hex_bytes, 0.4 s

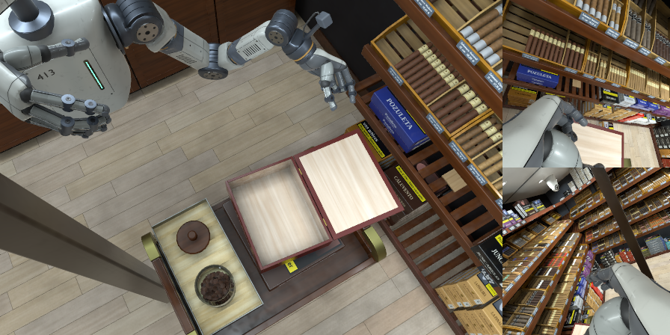R -215 454 312, 87 36 33, 36 -1 -93, 96, tips 15 -12 123, 21 106 124, 4 106 125, -13 107 122, -28 104 102. L 213 830 503, 32 43 -84, -74 -44 -51, 38, tips 15 -10 125, 15 -83 125, 6 -44 74, -10 -40 66, -21 -39 60. Camera 1102, 0 93 37, 100 0 0

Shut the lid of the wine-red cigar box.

8008008008008008000008008008008008008008008008008008008008008008004BE5079977D27996BE9BA800800800800800800800800800800800800800800800
